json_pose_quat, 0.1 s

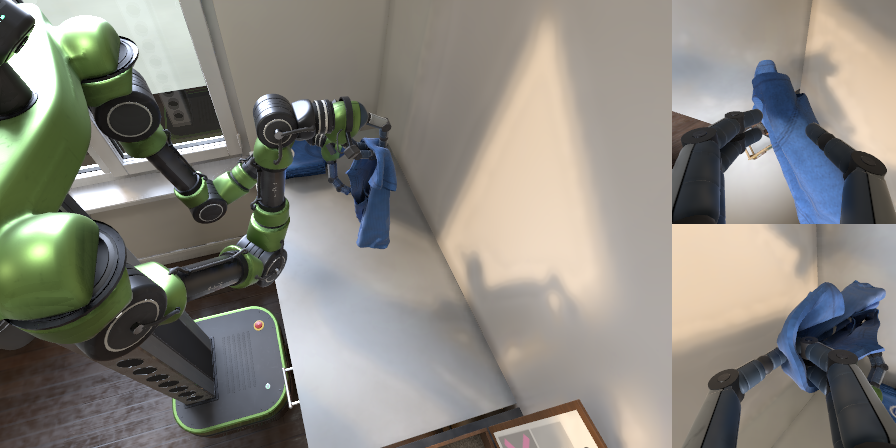R 579 34 1372, 71 0 -70, -70 4 -71, 0, tips 0 -5 141, 12 6 144, -12 7 144. L 573 153 1113, 32 -75 -58, 80 -12 59, 47, tips 0 33 145, 12 -31 146, -12 -31 147. Base. Camera 342 -490 1925, 15 54 -83, 97 -25 1
{"right": {"position": [0.579, 0.034, 1.372], "rotation": [0.278, -0.641, 0.664, -0.267], "gripper": 0.000, "thumb": [0.000, -0.005, 0.141], "index": [0.012, 0.006, 0.144], "middle": [-0.012, 0.007, 0.144]}, "left": {"position": [0.573, 0.153, 1.113], "rotation": [0.449, 0.742, 0.490, -0.083], "gripper": 0.047, "thumb": [0.000, 0.033, 0.145], "index": [0.012, -0.031, 0.146], "middle": [-0.012, -0.031, 0.147]}, "base": [0.000, 0.000, 0.000]}

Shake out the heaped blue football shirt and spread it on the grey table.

{"right": {"thumb": [0.000, 0.008, 0.134], "index": [0.012, -0.004, 0.140], "middle": [-0.012, -0.004, 0.139]}, "left": {"position": [0.568, 0.166, 1.120], "rotation": [0.448, 0.743, 0.491, -0.083], "gripper": 0.055, "thumb": [0.000, 0.037, 0.145], "index": [0.012, -0.036, 0.146], "middle": [-0.012, -0.036, 0.147]}}
